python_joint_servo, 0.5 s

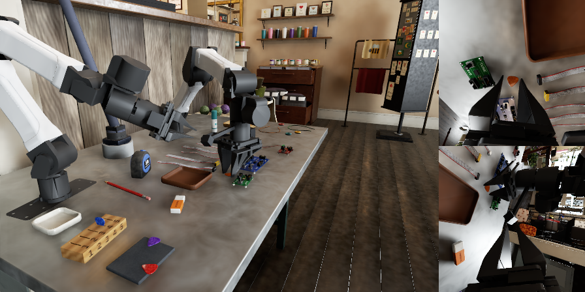R joints 11 -31 150 -1 69 71, 348 -142 148, 74 51 -45, 28 37 89, 16. L joints 39 51 56 73 91 99, 411 -37 12, 1 1 -100, -87 50 0, 33. Camera 640 -731 325, -33 89 -31, 94 35 0
right.servo_j([0.195, -0.536, 2.619, -0.015, 1.206, 1.240])
right.gripper.move(0.016)
left.servo_j([0.682, 0.894, 0.969, 1.278, 1.588, 1.731])
left.gripper.move(0.033)

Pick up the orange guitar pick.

left.servo_j([0.682, 0.894, 0.969, 1.281, 1.587, 1.729])
left.gripper.move(0.025)
